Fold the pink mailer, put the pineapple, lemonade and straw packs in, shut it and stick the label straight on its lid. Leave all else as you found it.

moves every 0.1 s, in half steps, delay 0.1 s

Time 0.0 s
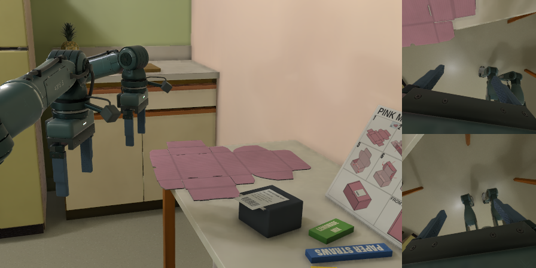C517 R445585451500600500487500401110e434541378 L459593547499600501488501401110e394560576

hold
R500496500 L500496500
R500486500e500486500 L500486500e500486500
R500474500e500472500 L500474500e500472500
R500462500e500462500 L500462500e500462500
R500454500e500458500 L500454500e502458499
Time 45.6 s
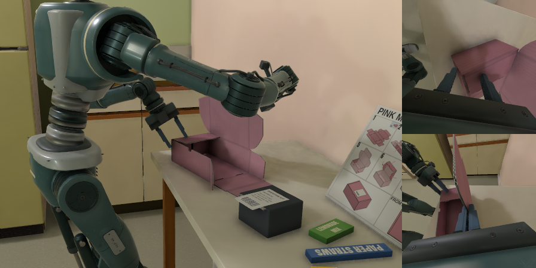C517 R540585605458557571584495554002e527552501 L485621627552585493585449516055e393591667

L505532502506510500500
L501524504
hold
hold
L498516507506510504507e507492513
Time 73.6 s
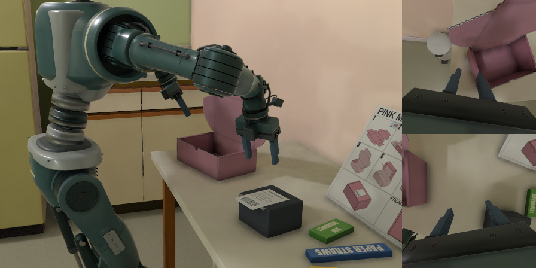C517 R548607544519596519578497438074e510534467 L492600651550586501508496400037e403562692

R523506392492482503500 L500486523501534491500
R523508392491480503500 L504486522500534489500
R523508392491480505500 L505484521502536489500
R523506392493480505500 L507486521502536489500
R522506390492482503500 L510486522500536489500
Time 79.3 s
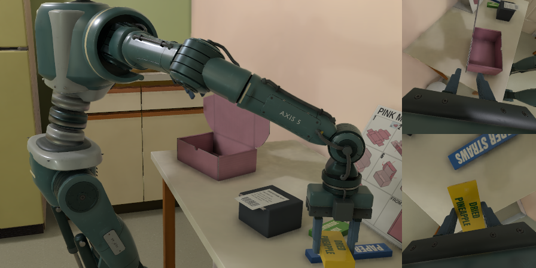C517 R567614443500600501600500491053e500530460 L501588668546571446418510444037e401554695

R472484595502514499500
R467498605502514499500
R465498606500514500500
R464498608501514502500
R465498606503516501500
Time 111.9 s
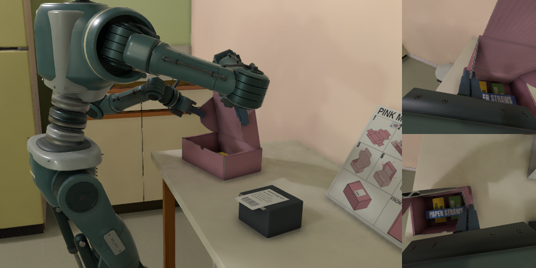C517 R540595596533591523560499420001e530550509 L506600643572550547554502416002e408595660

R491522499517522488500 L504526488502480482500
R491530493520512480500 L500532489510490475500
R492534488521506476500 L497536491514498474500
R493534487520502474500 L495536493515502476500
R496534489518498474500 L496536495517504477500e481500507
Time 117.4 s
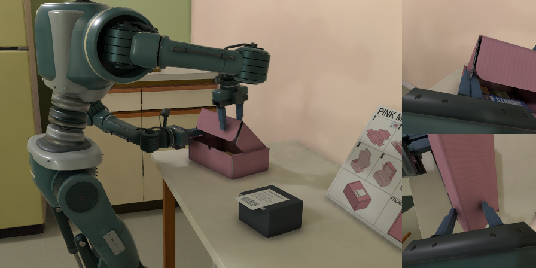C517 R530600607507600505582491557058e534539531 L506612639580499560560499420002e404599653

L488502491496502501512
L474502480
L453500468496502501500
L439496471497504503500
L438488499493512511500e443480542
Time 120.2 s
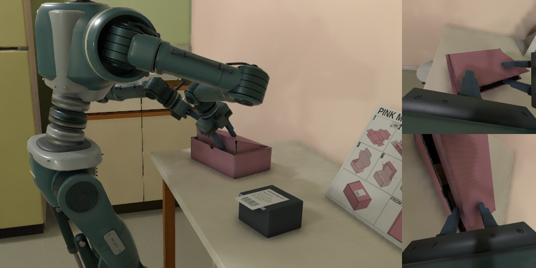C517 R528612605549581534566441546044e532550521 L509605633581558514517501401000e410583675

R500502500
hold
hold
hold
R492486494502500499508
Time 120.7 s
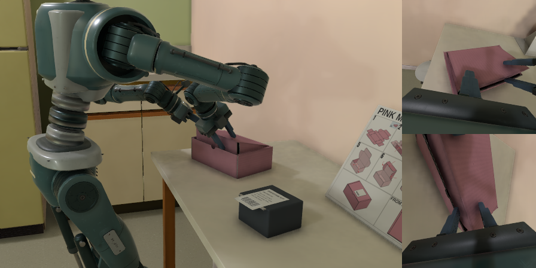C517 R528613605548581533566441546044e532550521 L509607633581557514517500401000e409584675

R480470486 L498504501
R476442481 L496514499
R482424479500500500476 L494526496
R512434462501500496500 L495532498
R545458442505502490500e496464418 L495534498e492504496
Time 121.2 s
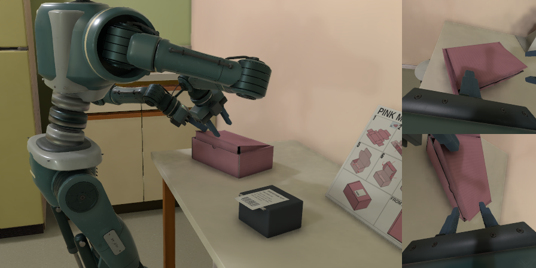C517 R524599601549580534566440546042e533546518 L509611633581557514517500401000e408585674

R566484430509502488500 L497534497
R577502424509502488500 L497532499
R582508420508502487500 L499520498
R583508422508500487500 L498506501
R581510422508500487500 L499482503
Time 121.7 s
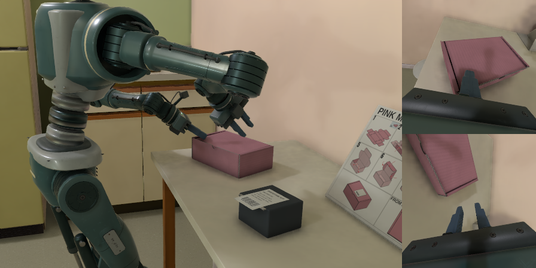C517 R543596580558571539559430540028e526540491 L508616632581556514517500401000e406587673

R577510419510502486500 L501458504499502504500
R571510413510502486500 L510452505502514506500
R560508406511502483500 L515470507504526511500
R544508402513502483500 L519484510505532515500
R527510397513502483500 L517492513505532515500
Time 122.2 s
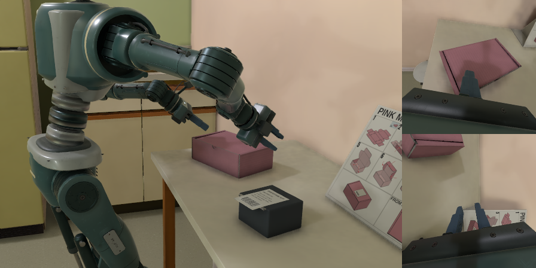C517 R561599556568558544549419532028e510535468 L510609634578562505504503400000e409581678

R504510397513502483500 L517496511503532514500
R481510399510502481500 L517496511503532514500
R461508403510502481500e435472461 L515496512505532515500e527446529
R446508409511502483500e435476466 L515498512505532515500
R434506417512502485500 L515498512503532516500
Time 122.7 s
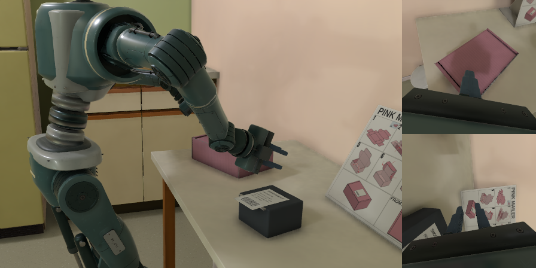C517 R557602528577542548535409523028e492527455 L515607637567573486473506404000e415568687

R426506422510500486500 L515496514503534516500
R423506426510500486500e481468494 L515496514505534515500
R423508426510502486500e511476507 L515498512505532515500
R421508428511500488500e530484513 L515498512505532515500
R421506428511500488500e540500516 L515496514503532514500
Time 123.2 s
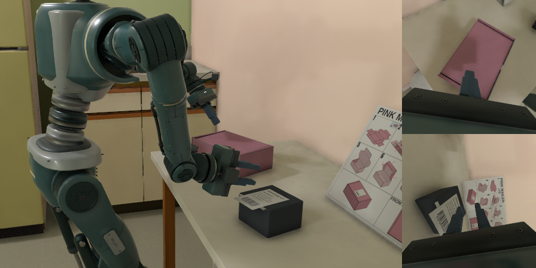C517 R536604507582527550523404515028e484520452 L519607640549582471445504417000e423557689

R430504434509502488500e542516517 L513494512502530512500
R445506447507502489500e534528513 L507496508503524509500
R470504468e520526510 L506498504502514506500
hold
R500500500
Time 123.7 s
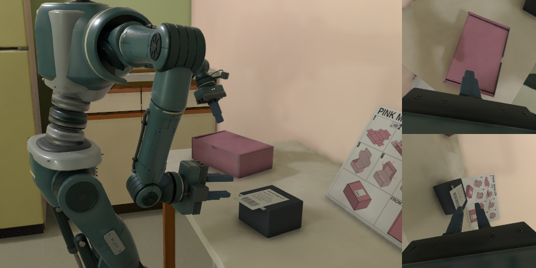C517 R521605494584518551515402509028e492523455 L521606643535586464429500430000e431553687

hold
hold
R501500502
R506510504
R514534510
R525552517 L500500500
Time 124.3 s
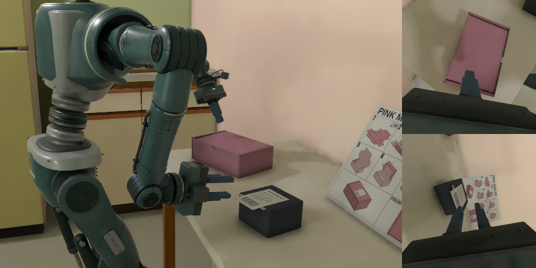C517 R522606494584518551515402509028e493524456 L521606643535586464429500430000e431553687

R535556521
R538544525
R538524525500502500500
R533508520500502500472
R522498513
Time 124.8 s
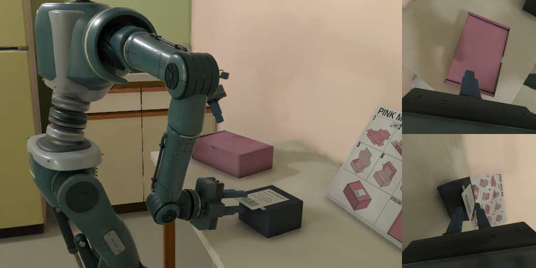C517 R531617500585517550515401509028e499535459 L521606643535586464429500430000e431553687

R511494507
R503492503
R502492499
R503494501
hold
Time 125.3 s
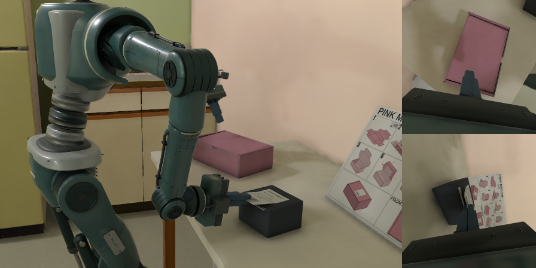C517 R534615502585517550515402509000e498534459 L521606643535586464429500430000e431553687

L500500500
hold
hold
R497478497
R492454494
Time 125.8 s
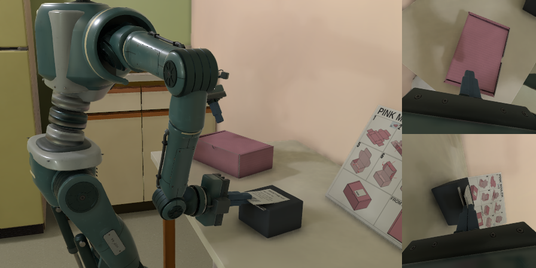C517 R534615502585517550515402509000e498534459 L521606643535586464429500430000e431553687

R477432489
R466424495500498500500
R474444535
R486474581502496499500
R497492605502496499500
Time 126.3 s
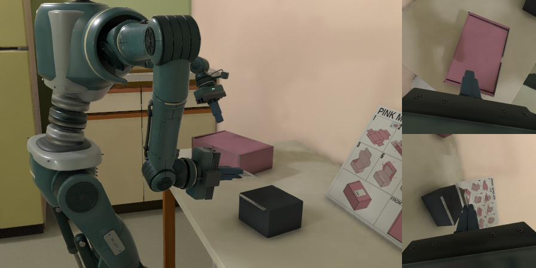C517 R528599506584518551515402509000e490519455 L521606643535586464429500430000e431553687

R498498609500496500500
R498500609500496500500
R498500609500496500500
R498502609500494500500
R498502609
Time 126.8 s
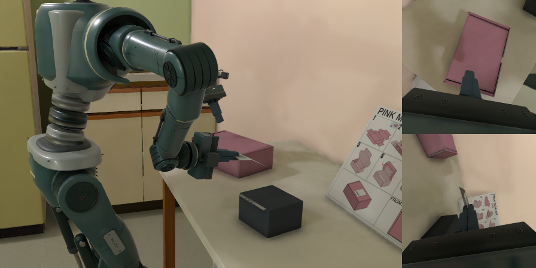C517 R528599536582518554515402509000e498532458 L521606643535586464429500430000e431553687

R498502609500496500500
R500500608500496500500
R500500608500496500500
R498502607500496500500e542568576
R498502609500496500500e539564586
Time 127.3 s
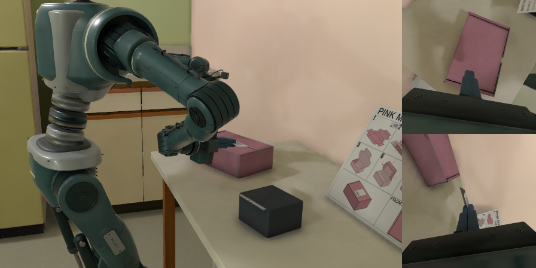C517 R528600565580517557514402510000e509552472 L521606643535586464429500430000e431553687

R500502608500496500500e531558589
R498500607500496500500e526552591
R498500607500496500500e520546593
R498502609500496500500e516540594
R499502604500496500500e509532592
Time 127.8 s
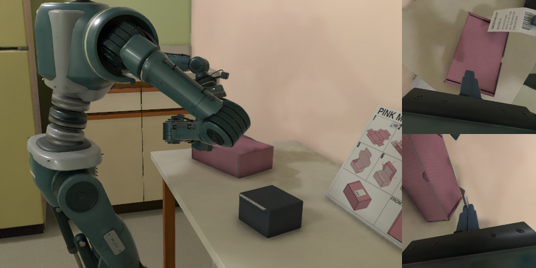C517 R529600595579517559514401510000e518568497 L521606643535586464429500430000e431553687

R499500592500496500500e505524579
R498500573e503516563
R499500539
R500500511
hold
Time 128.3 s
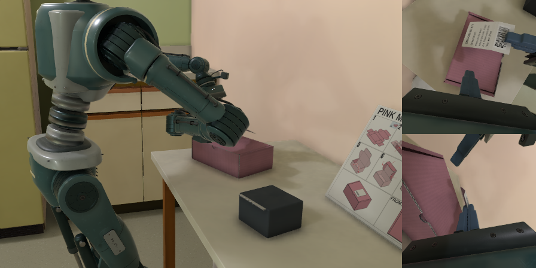C517 R529600614577517561513401510000e519574516 L521606643535586464429500430000e431553687

hold
R497514497498498501500
R494526496
R496530495500498500500
R497528499 L503500497
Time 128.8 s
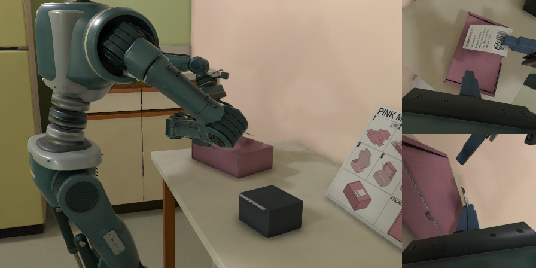C517 R528604613577518562514402511000e519575515 L521606643535586464429500430000e431553687

R497528497 L519502483500498500500
R494526496 L540504464500496500500
R496524495 L560506449502494499500
R497522497 L572508438502492499500
R496516499 L571514437500492500500e573500442
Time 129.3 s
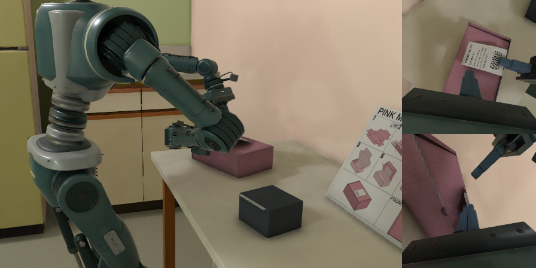C517 R527611612577517562513402511000e517578515 L531607634536587466431500427000e439554682

L561522444500492500500
R500500500 L537534468
L513544489
L501542502
L500530500
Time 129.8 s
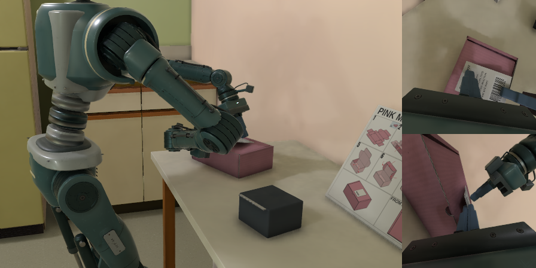C517 R527612612576517562514402511000e516578515 L542615624538587467434500424000e452557670

L500516500
hold
hold
R497492497501500502514
R490486491
R467482472502500499500e499498485
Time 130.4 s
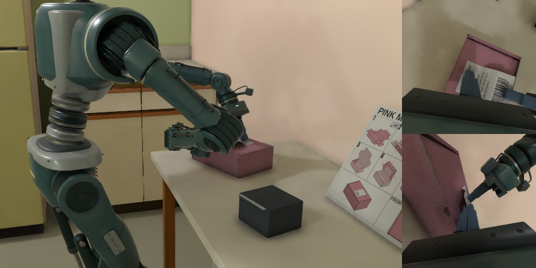C517 R527611612576518562514402511004e516578515 L542616624538586467434500425000e451558669

R448484450502500499540 L499510504501500502534
R469480430500500500540 L496496501
R502478416500500500537 L493480498
R534476411e509444412 L479476484
R553476415e509430412 L464484470
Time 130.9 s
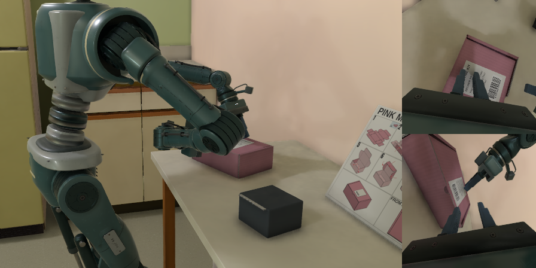C517 R521606595576518562514402511045e516575503 L541614623538587467434500425023e451558670

R556480429e502434423 L455496463
R544486444e496446440 L456502465
R525492468 L467512473
L479520484
L491526493
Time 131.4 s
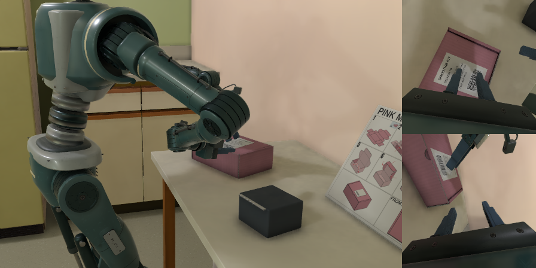C517 R531602580576517562514402511060e516560485 L531614615538587467434500425034e447558674

L497526497
L499516498
L498516501
hold
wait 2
R503500501
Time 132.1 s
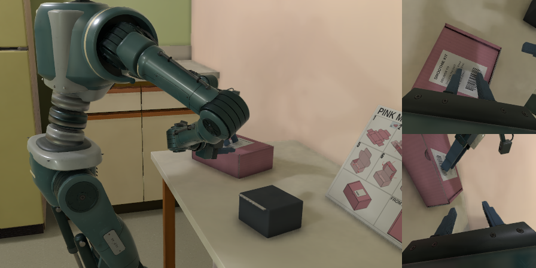C517 R531602580576517562513402511060e516560485 L530617615539586467434501425034e446560673

R503500503
R505500502
hold
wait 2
L498492501
L493468505499500504526
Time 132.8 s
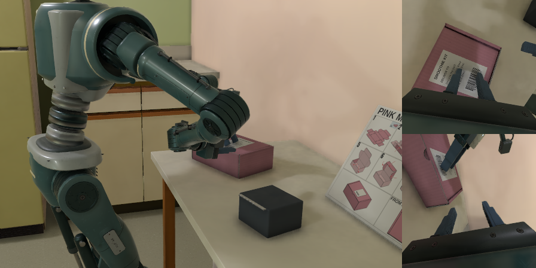C517 R532602581576517562514402511060e516560485 L530617615539586467434501425034e446560673

L476450521e482470532
L450454545
R498500501 L434466560
L428474566
L424478567
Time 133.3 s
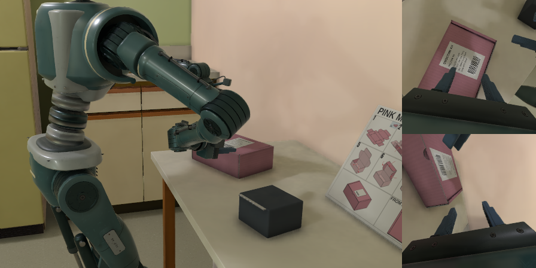C517 R532602581576517562514402511060e516560485 L521607623538587467435500424060e438555683

L424478567500500500500
L424478567e410474540
L428480566e410470534
L437482556
L452484545
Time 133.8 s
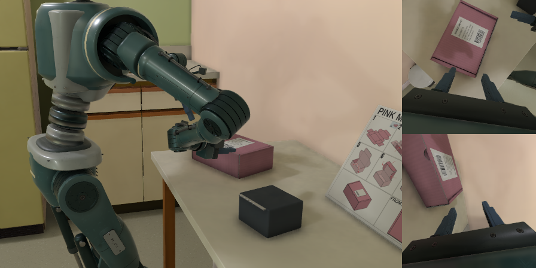C517 R532602581576517562514402511060e516560485 L500601642538587467435500424060e413549695

L473492525
hold
L500502500
hold
R503498497
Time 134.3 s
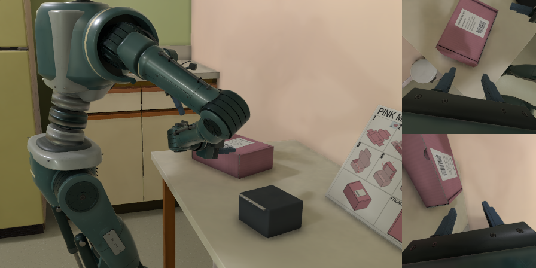C517 R532602581576517562514402511060e516560485 L494599648538587467434500424060e405546697

R513486476
R524472455
R531466444
R531468449
R518480468
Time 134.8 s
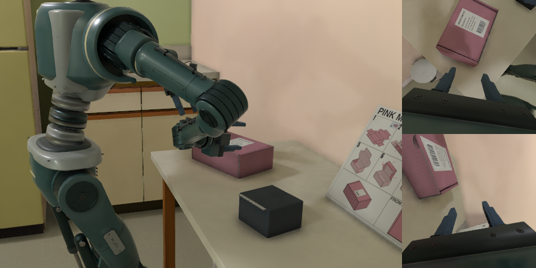C517 R536597572577518562514402511060e513551476 L494599648538587467434500424060e405546697

hold
hold
hold
hold
hold
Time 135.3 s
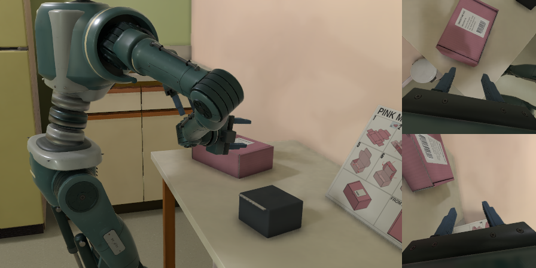C517 R538595568576517562514402511060e511547472 L494599648538587467434500424060e405546697

hold
hold
hold
hold
hold
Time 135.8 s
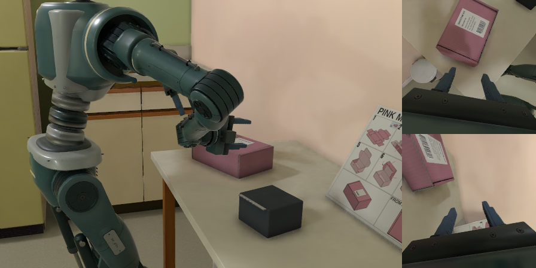C517 R538595568577517562514402511060e511547472 L494599648538587467434500424060e405546697

done
